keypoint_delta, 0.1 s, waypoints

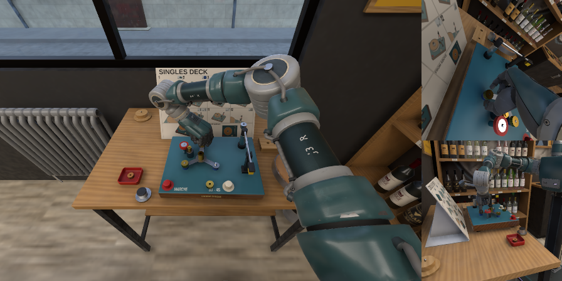R -35 461 441, 1 100 0, 96 0 -29, 18, tips 15 23 124, 15 70 125, 6 43 71, -10 40 62, -22 39 56. Base. Camera 1344, 0 71 70, 100 0 0

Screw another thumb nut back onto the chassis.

R501500501494500479505500515t500500500i500499500m500500502r500501502l501500502 B500500500
